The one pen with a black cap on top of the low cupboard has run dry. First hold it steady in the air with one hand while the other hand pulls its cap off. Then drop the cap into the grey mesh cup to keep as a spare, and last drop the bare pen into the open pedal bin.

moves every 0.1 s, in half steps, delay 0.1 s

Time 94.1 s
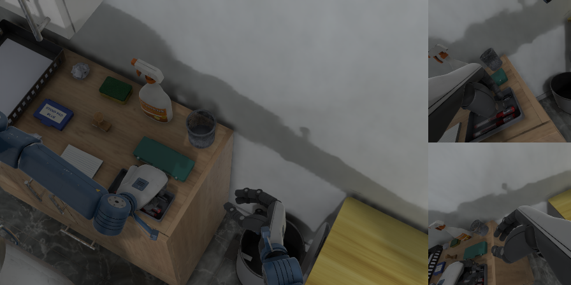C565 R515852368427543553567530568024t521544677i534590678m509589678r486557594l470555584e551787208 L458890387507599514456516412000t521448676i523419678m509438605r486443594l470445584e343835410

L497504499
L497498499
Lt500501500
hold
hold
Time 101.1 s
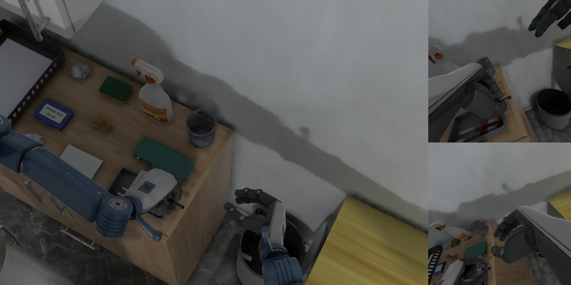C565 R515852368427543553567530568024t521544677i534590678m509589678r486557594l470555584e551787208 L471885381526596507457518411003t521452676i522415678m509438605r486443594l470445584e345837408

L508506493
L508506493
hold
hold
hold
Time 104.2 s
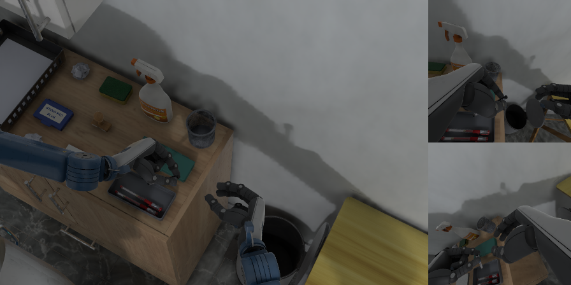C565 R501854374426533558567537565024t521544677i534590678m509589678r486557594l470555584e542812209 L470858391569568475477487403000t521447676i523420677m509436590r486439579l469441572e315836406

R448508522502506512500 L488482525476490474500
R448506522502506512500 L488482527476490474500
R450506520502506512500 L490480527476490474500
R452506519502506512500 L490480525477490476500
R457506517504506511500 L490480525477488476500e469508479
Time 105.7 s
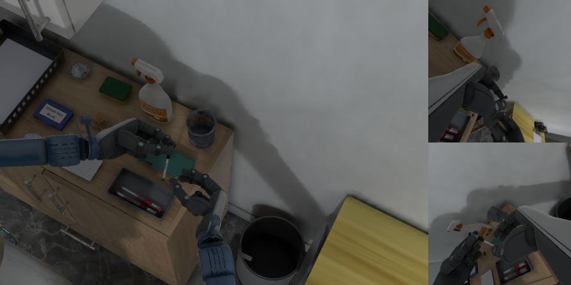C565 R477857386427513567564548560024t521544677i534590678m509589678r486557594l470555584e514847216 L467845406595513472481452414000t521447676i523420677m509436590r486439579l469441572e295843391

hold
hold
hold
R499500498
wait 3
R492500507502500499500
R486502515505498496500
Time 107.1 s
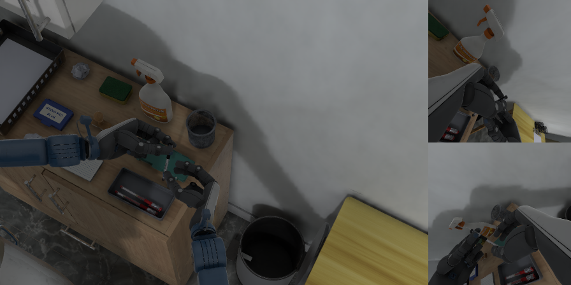C565 R473860393427513567565542564024t521544677i534590678m509589678r486557594l470555584e510853222 L467845406595513472482452414000t521447676i523420677m509436590r486439579l469441572e295843391

R480502515e480518522
R483500512e483516519
R486500509e486514515
R491500505e491510512
R496498501e498504507
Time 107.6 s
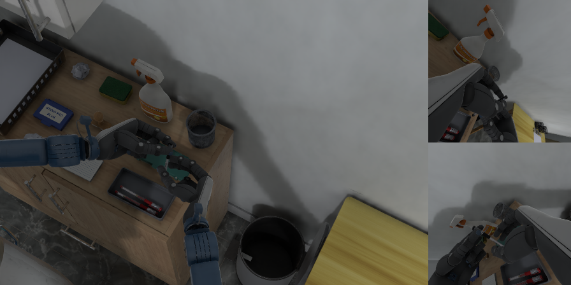C565 R468861397427513567565541564024t521544677i534590678m509589678r486557594l470555584e505858226 L467845406595513472482452414000t521447676i523420677m509436590r486439579l469441572e295843391

Re501500504
Rt500502500i500498500m500498500 Lt502490497m500500499
Rt500505500i500494500m500495500
Rm500495500
R497498499t500504500i500494500m500495500
Rt500504500i500494500m500495500
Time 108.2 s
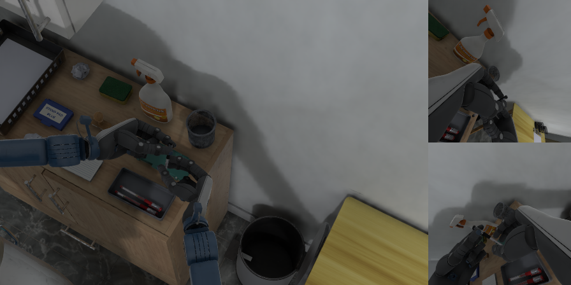C565 R468861397427513567565541564015t521548677i534585678m509585678r486557594l470555584e505858227 L467845406595513472481452414000t522447676i523420677m509436589r486439579l469441572e295842391

Rt500504500i500494500m500495500
Rt500504500i500494500m500495500
Rt500499500i500498500m500495500
Rt500502499i500497499m500499499
Rt500508498i499496498m500498498r500501499l501500499
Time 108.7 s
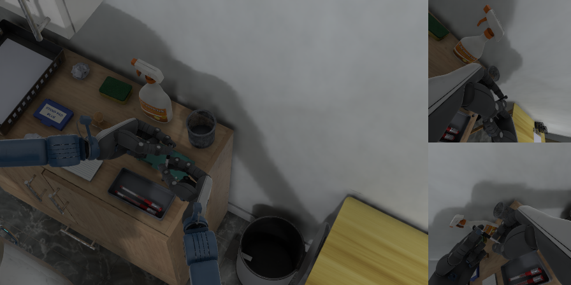C565 R468861397427513567565541564006t521551677i534578679m509578679r486557594l470555584e505858227 L467845406595513472481452414000t522447676i523420677m509436589r486439579l469441572e295842391

Rt501513497i499494498m500497498r500500496l501500496
Rt501514496i498493498m500495498r500500496
Rr500500496l501501496
Rt501513496i498492497m500494497r500500496l501501496
Rr500501496
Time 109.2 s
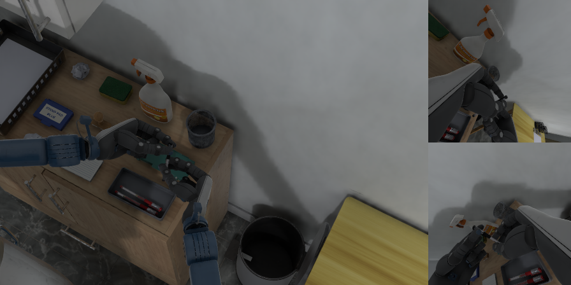C565 R468861397427513567565541564003t521553677i534578679m509578678r486557589l470556580e505858227 L467845406595513472481452414000t522447676i523420677m509436589r486439579l469441572e295842391

Rr500501496l500501497
Rr500501496l500501497
hold
Rr500501497l500501497
Rt502516495i498491497m499493497r499502498 Lt501487496i502513495l500500501
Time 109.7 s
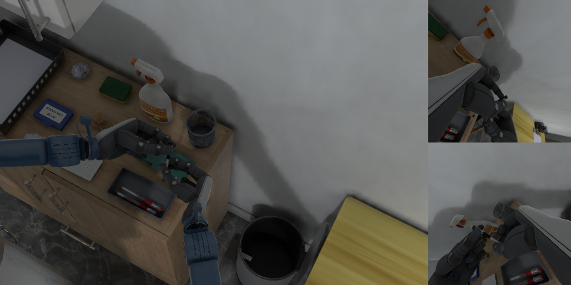C565 R468861397427513567565541564003t521553677i534577678m509578678r486558583l470558575e505858227 L467845406595513472481452414000t522447676i523420677m509436589r486439579l469441572e295842391

Rt503524491i497487495m499489495l500501499 Lt503478493i504521492m500500501r499500501
Rt503527489i497485494m499488494r499502499l500501499 Lt503476491i504524490r499500500
Rm499487494r500502498 L500494500t503475491l501500500
L501492502m500500499
Ri496485494 L501488502
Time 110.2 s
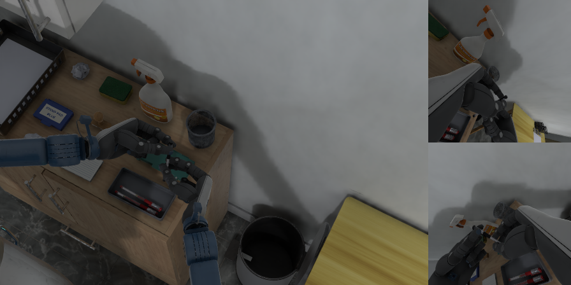C565 R468861398427513567565541564001t522554676i535577678m510577677r486560580l469559572e505858227 L467844406595513472481452414000t521446676i523420677m509436590r485439580l469441573e295842391

L501486504
L502480506
L505474509
L506468511e511482526
Rt501518493 L505470509e509480526
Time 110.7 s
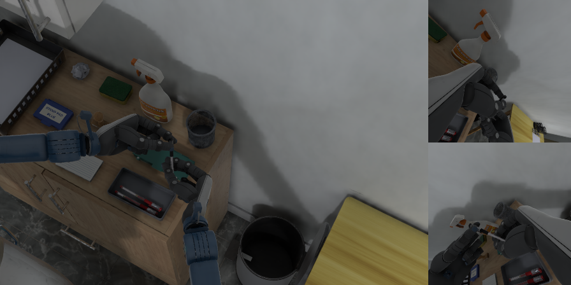C565 R468861398427513567565541564000t523562674i534573677m509572675r486561580l469559572e505858227 L468840408595513472482452414000t521446676i523420677m509436589r485439580l469441572e296841393

L503472509e509484520
L503474508e510488518
Rt502519492 L503478508e510490516
L502482506e508492512
L501488502e506496506
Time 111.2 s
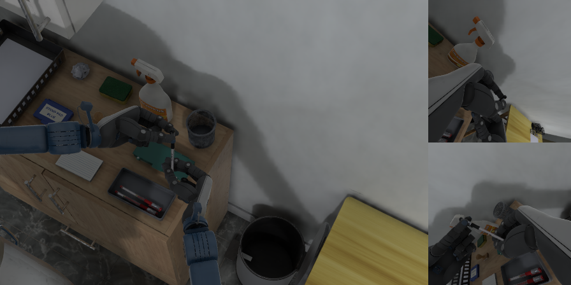C565 R468861397427513567565541564000t523562674i534573677m509572675r486561580l469559572e505858227 L470834410595513472482452414000t521446676i523420677m509436589r485439580l469441572e298838398

hold
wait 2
Rt501516494i497490496m499494497r500500501l500500501
Rt500504498i499499498m499502499r500499502l501499502 Lt505475490
Rt499490502i501508500m500511502r500497509l501498506
Rt499485503i501511501m500513503r500498507l501497507
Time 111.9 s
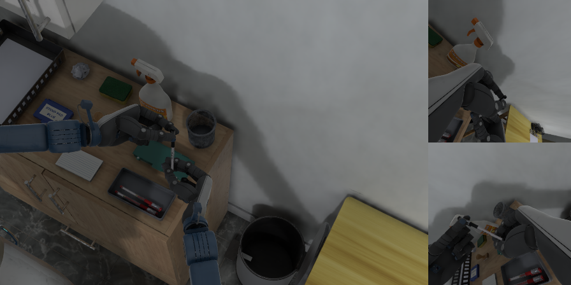C565 R468861397427513567565541564000t523562674i534575677m508574675r486560582l469559574e505858227 L470833411595513472481452414000t521446676i523420677m509436589r485439580l469441572e298837398

hold
Ri499505501m500504501r500500503
Rr500500503l500500502
Rr500500503l501500502
R500494500499500498500r500500503l501500502
R503488503497498497500l501500503 Lt506476491
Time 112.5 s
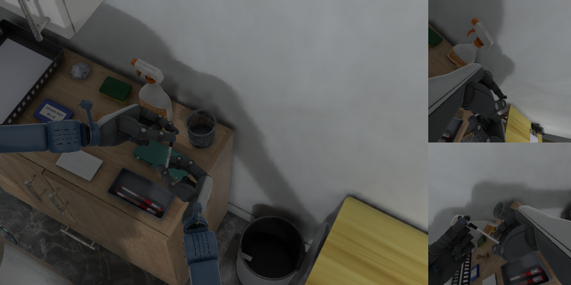C565 R468861397427513567565541564017t522547677i533586678m509586678r486558591l469556582e505858227 L470833411595513472481452414000t521446676i523420677m509436589r485439580l469441572e298837398

R505480507495496493500r500499502
R508472510492494490500
R510468509492494488500
R512468509492494490500
R510470505493494492500
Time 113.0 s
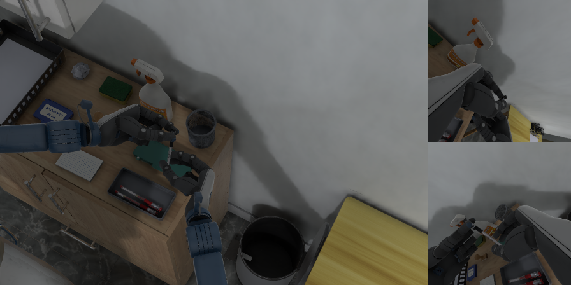C565 R469857399426520564566540564017t522547677i533586678m509586678r486557593l470556584e511856232 L470833411595513472482452414000t521446676i523420677m509436589r485439580l469441572e298837398

R511470502494496494500e541476526
R511472500496496495500e535478522
R511476500497496497500e529482517
R509482501499498496500e520488514
hold
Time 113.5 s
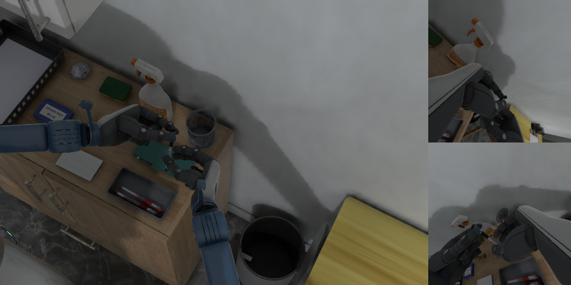C565 R473850400425528559566540564017t522547677i533586678m509586678r486557594l470556584e520851237 L470833410595513472482452414000t521446676i523420677m509436589r485439580l469441572e298837398

hold
hold
R495500498501502504500
R493500498503504508500
R489502500504506511500
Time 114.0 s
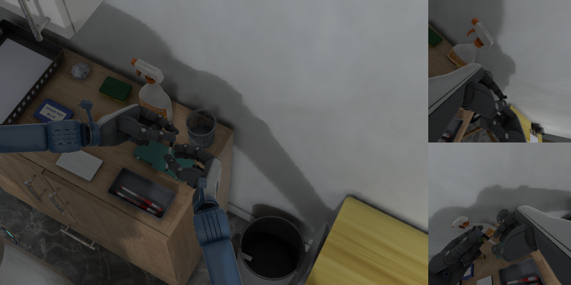C565 R473849401425529559566539564017t522547677i533586678m509586678r486557594l470556584e520851238 L470833411595513472481452414000t521446676i523420677m509436589r485439580l469441572e298837398

R487502500505508513500
R487504500504508511500
R492502501505506509500
R496500499
hold
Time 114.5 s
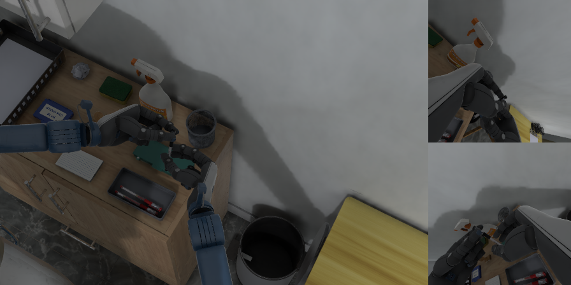C565 R471850401426518565565544562017t522547677i533586678m509586678r486557594l470556584e512856235 L470833411595513472481452414000t521446676i523420677m509436589r485439580l469441572e298837398

R499496498500500500500
Rt500503500i500497500m500498500
Rt500506500i500494500m500495500
Ri500494500m500495500
Rt500505500i500494500m500494500
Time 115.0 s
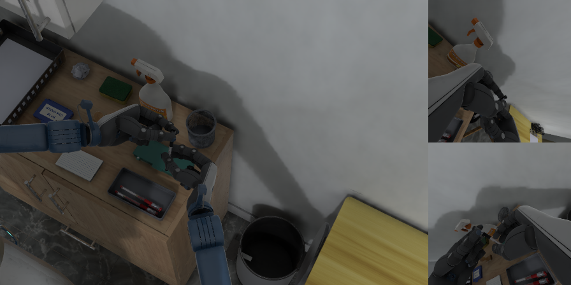C565 R471849401426518565565544562012t522550677i533583678m509583678r486557594l470556584e512856235 L470833411595513472481452414000t521446676i523420677m509436589r485439580l469441572e298837398

Rt500501500i500494500m500494500 L499498498
Rt500502499i500498499m500499499
Rt500508497i499497498m500499498r500500499l500500499
Rt501513496i499496498m500497498r500500496l500500496
Rt501514496i499493498m500494498r500500496l501500496
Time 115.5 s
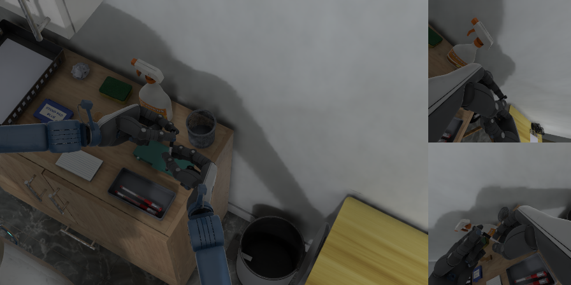C565 R471849401426518565565544562005t522553677i534579678m509579678r486557593l470556584e512856235 L470833411595513472481452414000t521446676i523420677m509436589r485439580l469441572e298837398

Rr500500496l501501496
Rm499494497r500500496l501501496
Ri498493497r500500496
Rr500501496l500501497
Rr500501496l500501497
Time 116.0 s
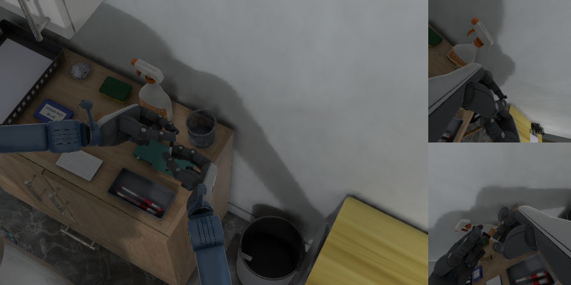C565 R471849401426518565565544562004t522553677i534578678m509579678r486557586l470557578e512856235 L470833411595513472481452414000t521446676i523420677m509436589r485439580l469441572e298837398

hold
Rt502516495i498492497m500493497r499501497l500501497 Lt506471488i505528488
Rt503528489i497486495m499488494r499502498l500501499 Lt507467486i506531486
Rt504536485i496482493m499484492l500501499 Li505533485
Rt504536484i496482492r500502499 Lt506466485i503533484
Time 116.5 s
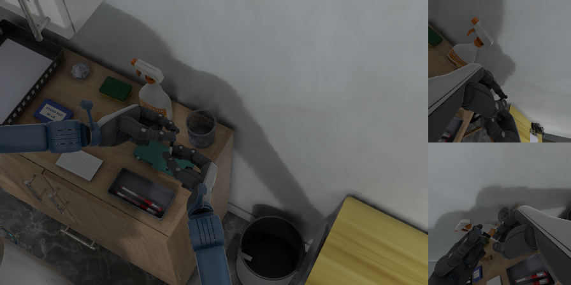C565 R471849401426518565565544562002t522554676i534578678m508579678r486559581l469559574e512856235 L470834410595513472481452414000t522446676i525421677m509436589r485439580l469441572e298837398

Ri496482492m499483491r500502498l500500499
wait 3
L499496498
L500494500
L498492501
L498492501
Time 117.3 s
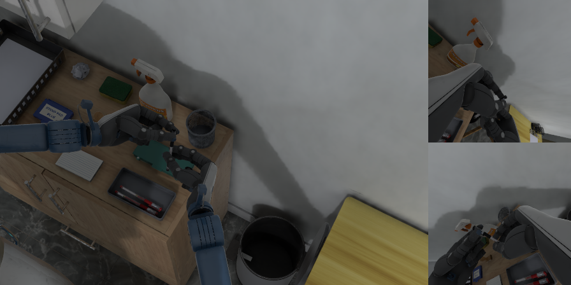C565 R471849401426518565565544562002t522555676i533578678m509578677r486561579l469559573e512856235 L470833411595513472481452414000t521446676i523421677m509436589r485439580l469441572e298837399

L499492503
L501492502
L501490502
L499490503500500500500
L499490503
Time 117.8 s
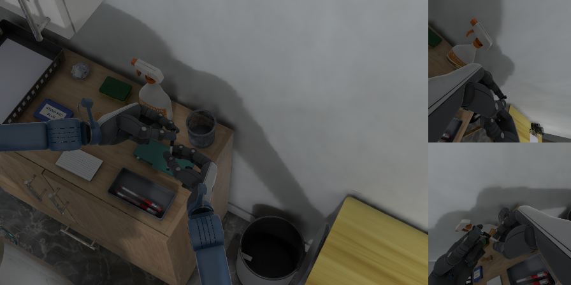C565 R471849401426518565565544562002t522555676i533578678m509578677r486561579l469559573e512856235 L470833411595513472482452414000t520445676i523421677m509436589r485439580l469441572e299837399

L499488503
L501486502
L499486504
L501494502
L501494502
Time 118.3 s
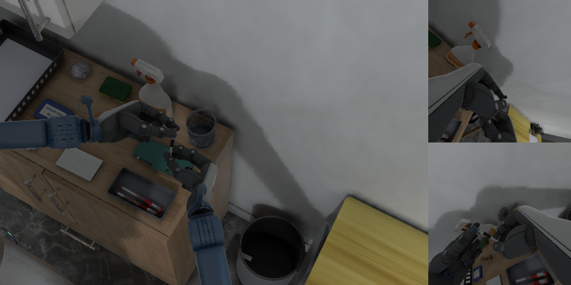C565 R471850401426518565565544562002t522555676i533578678m509578677r486561579l469559573e512856235 L470831412595513472481452414000t522446676i523421677m509436589r485439580l469441572e299836400

L500492500
hold
L497496499
hold
hold
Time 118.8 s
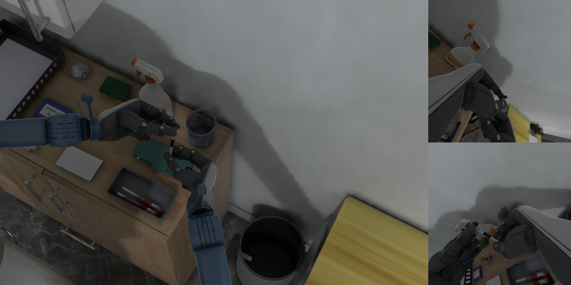C565 R471849401426518565565544562002t522555676i533578678m509578677r486561579l469559573e512856235 L470830413595513472482452414000t522446676i523421677m509436589r485439580l469441572e299836401

L499498498
hold
hold
L501498497
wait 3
Rt503528489i497484494m499487494 L499486504t507472489i505526489r500499499
Rt502523491i498487495m499489495 L501474510t507477491i504522491
Rt502520493i498488496m500490496 L507464519508502504500t506481493i502519493
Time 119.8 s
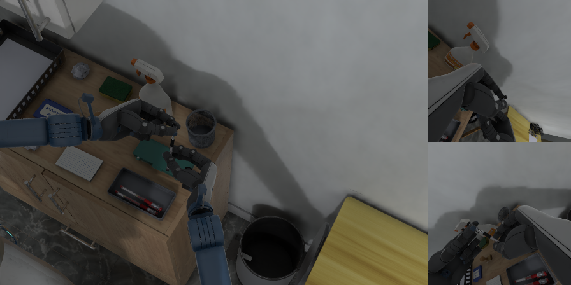C565 R471849401426518565565544562002t522555676i533578678m509579678r486561579l469559573e512856235 L471829413595513472482452415000t522446676i524421678m509436589r485439580l469441572e300835401

R501498497t502518494i498490496m500491496 L508464523515502507500t505483494i500517493
R511498496499500496500t501516495m500492496 L507478519523502511500t504485495i502515495e516470533
R526498491495498493500t501515495i498492497 L505498513530502513500t502486495i502513495e513476525
R546496486494498489500m499493497 L505508509532504514500t502487496i502512496
R565496481490496484500t502514495i498493498m499494497 L505510507532504514500
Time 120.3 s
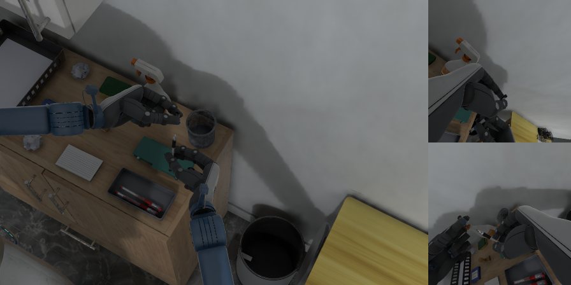C565 R473850401426520565566543562003t521553677i534577678m509579678r486561579l469559573e514854235 L473824418593524474483464408000t524446676i523420678m509436589r485439580l469441572e303829408

R583496477488496479500t502514496i498493498 L505510507532504514500t502488496i502512496
R596494473487494475500 L505510507532502514500t501488496
R600494471485494476500t501513496 L505510507533502516500i502511496
R601494473485494476500m500495498e577410490 L505510507535504515500t501489496
R599494474485496476500e567414491 L503512508534504513500t501489497
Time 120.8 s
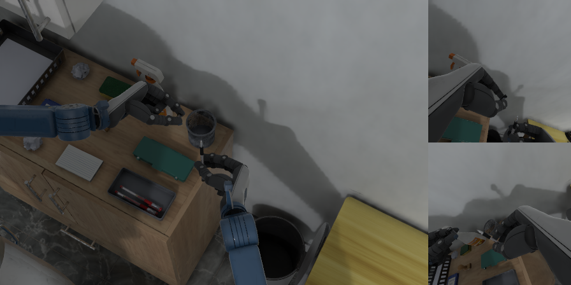C565 R496850394430540559571537560003t521553677i533578678m509578677r486561579l469559573e533836230 L474828421588544481483491402000t524446676i523420678m509436589r485439580l469441572e307826411

R599496474486496473500 L503512508532502514500
R596494473486494473500 L502510506532502514500e517488513
R597494474484494474500 L504510505532504514500
R599498474484496474500 L503512508532504514500
R597504474484496474500 L503512508532502514500
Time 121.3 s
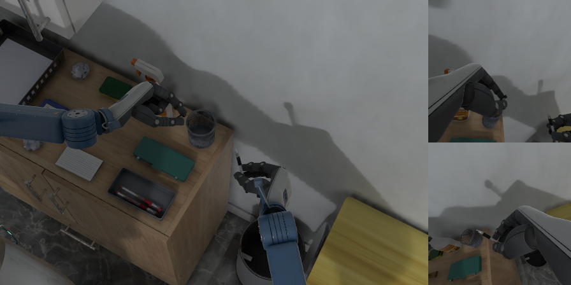C565 R523850387439563549576528559003t521553677i533578678m509579678r486561579l469559573e548814227 L475832424580559494479519404000t523447676i523420677m509436589r485439580l469441572e310824414

R591514475486496473500 L504512505532502514500
R587528476486494473500 L504512505532504514500
R577550479487496475500 L504514505533504516500e516494509
R564566484487496475500 L502514506532504514500e516492509
R544584487488496477500 L502514506532504514500e517494507
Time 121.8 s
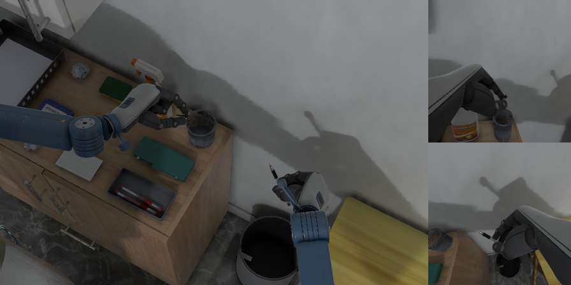C565 R549858380454581537578518560003t521553677i533577678m509579678r486561579l469559573e552805226 L476837427571569512472543414000t523447676i523420677m509436589r485439580l469441572e314823416

R527592493491498480500 L502514506532504514500e517498505
R509602497493498486500 L505516507534504513500e518500504
R499604498493500487500 L507524508532504514500e520502503
R496604499495500487500 L515536512532504514500e525506500
R494604500495500487500 L520546516530504513500e528512496
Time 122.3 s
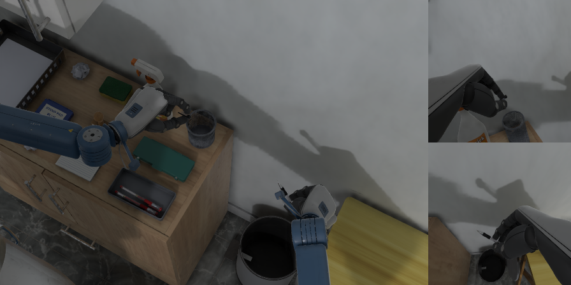C565 R557883378465590528578511561003t521553677i533577678m509579678r486561579l469559573e549814229 L478842430562572531462563432000t523447676i523420677m509436589r485439580l469441572e318822417

R492604501496498489500 L524556521522502509500e530518494
R490606501496498489500t502513496i499494498 L525560523515500505500e531522491
R492604501496500489500 L525558523507500502500e530524488
R492604501496500489500 L526554519e528522488
R492604501496498489500 L518542515
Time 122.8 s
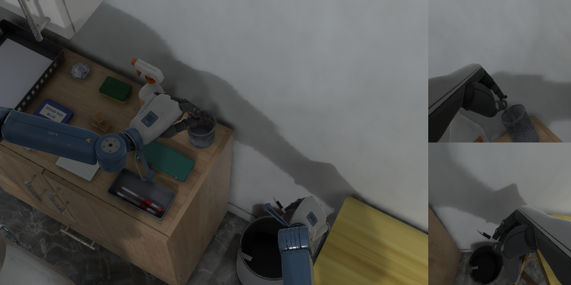C565 R558912378474594523578507562003t522553677i534578678m509579678r486561579l469559573e541828235 L485857436557570543455570445000t523447676i523420677m509436589r485439580l469441572e326827415

R490606501496498489500 L512528511
R490606501496500489500 L504512505
R492602501496500489500e456554537
R492592501496500489500e460546537 Lt500488496i501510497
R492576501499500490500
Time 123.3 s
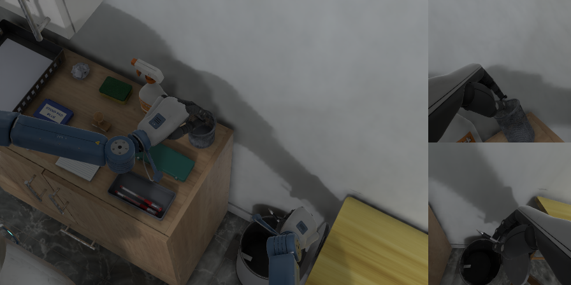C565 R558940378482597517577503564003t522553677i534578678m509579678r486561579l469559573e532841242 L488864439557570543456571445000t523447676i523420677m509436589r485439580l469441572e329830414

R492556501499500492500 L498498501
R494538500
R494518500
hold
R496496499499500498500
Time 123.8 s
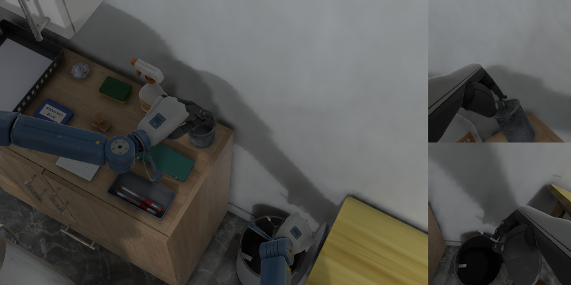C565 R557954378486598516577501564003t522553677i534578678m509579678r486561579l469559573e526848247 L488864439557570543456570445000t522446676i523419678m509436589r485439580l469441572e329830414

hold
L497498499
R498498501
hold
hold
L496498499
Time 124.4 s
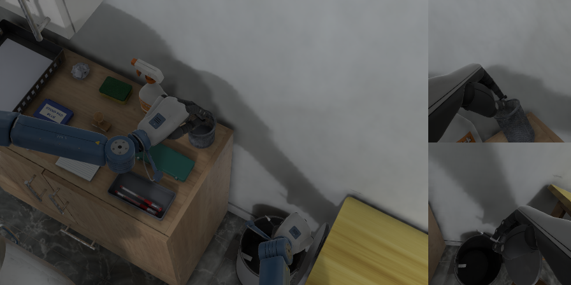C565 R557954378487598515577500564003t522553677i534578678m509579678r486561579l469559573e525848247 L488864439557570543456570445000t522446676i523419678m509436589r485439580l469441572e329830414

hold
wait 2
Rt503513496m499495498 Lt501495498i501506498
Lt500501500i500501500l500500501
Li500499500l500500501
Ll501500500
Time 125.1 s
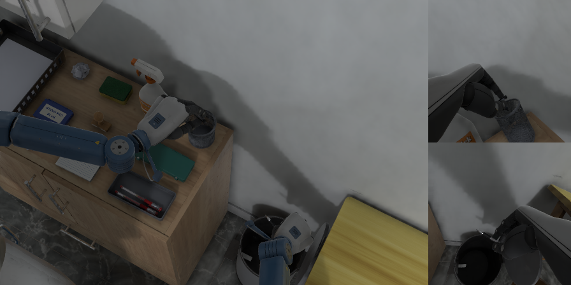C565 R557954378487598515577500564003t522553677i534578678m509579678r486561579l469559573e525848247 L488864439557570543456570445000t521448676i523419678m509436589r485439580l469441572e329830414

Lt501500500i500499500l501500500
Lt500501500i499499500
Lt500505500i499495500m500500501r500501501
Lt500508500i499492500m500500503r500500504l500500504
Lt500506500i499494500m500502510r500503508l501503507
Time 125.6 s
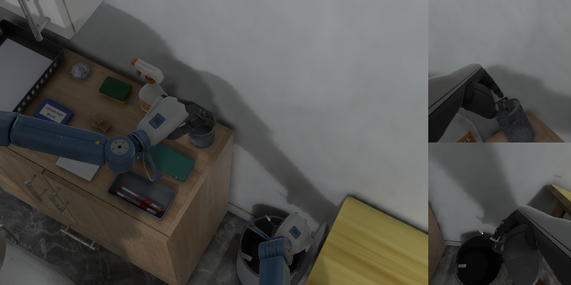C565 R557954378487598515577500564003t522553677i534578678m509579678r486561579l469559573e525848247 L488864439557570543456570445002t521450676i522416678m509436589r485439580l469441573e329830414

Li500498500m500501506r500502505l501502504
Lm499501509r500503507l501502506
Li500501500m499500507r500502507l501501506
Lm499500507r500502505l501501504
Lr500500503l501500502
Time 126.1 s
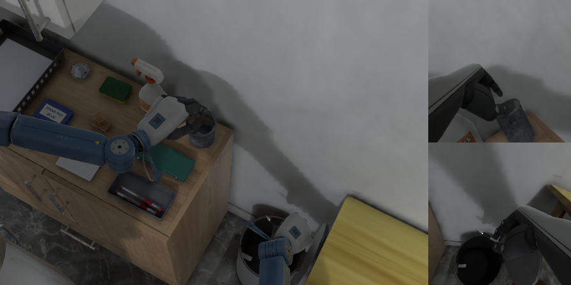C565 R557954378487598515577500564003t522553677i534578678m509579678r486561579l469559573e525848247 L488864439557570543456570445010t521456676i522410678m509438602r486443592l469444583e329830414

Lm500500502
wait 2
Rt501507498i499497499m500498499 L495492498
Rt501500500i500499500m500499500 L492486496
Rt500499500i500501500m500501500 L489478493
L486470490
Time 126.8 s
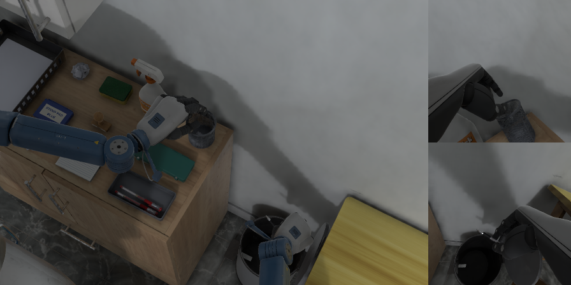C565 R557954378487598515577500564005t522552677i534579679m509579678r486561579l469559573e525848247 L487863439557570543456570445009t521456676i522411678m509439605r486443594l470444584e328829414

Rt500500499i500501500m500501500 L483462489m499500500e491482512
Rt500499500i500501500m500502500 L480456486e488478515
Rt500495500i500505500m500505500r500500501l500500501 L477450483i501500500e486478514
R497494499t500492500i500509500m500508500r500499502l500500504 L474444480e483480512
R499482498t500491500i500511500m500510500r500497509l500499505 L469444479e481478511
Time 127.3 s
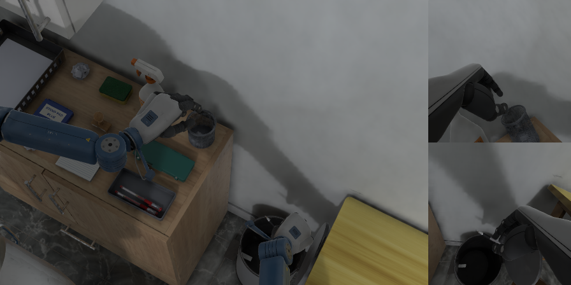C565 R557954378487598515577500564011t522549677i534581679m509582678r486561580l469559573e525848247 L483853435557570543456571445009t521456676i522411678m508439605r486443594l470444584e324825416

R499468498t500491500i500510500m500510500r500498506l501497507 L468444475e478480510
R498446501t499495500m500506500r500496506l501499504 L464448475e478478510
R496426499r500498505 L463452473
R497406497l501500502 L464458475m499500500
R493396492l500500502e538456474 L469464477
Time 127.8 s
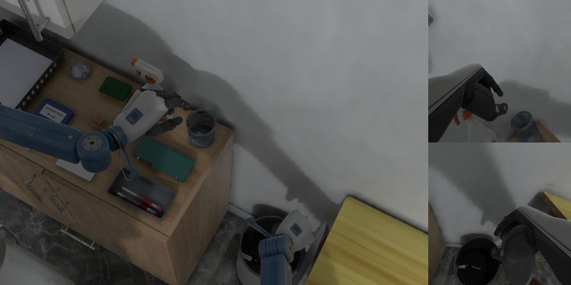C565 R557944378487598516577500564034t521539677i534594679m509595678r486556590l469557580e529845243 L475839429557570543456571445009t521456676i523411678m508439605r486443594l470444584e318820418

R488390485r500501502l500500502e541450471 L474472480
R484392478r500501502l500499502e537450468 L478476485m499500500
R479396471e534450463 L481482488i501500500
R475400464e533446461 L487488492m499500500
R475410464l501499501e530448464 L492494496m499500500
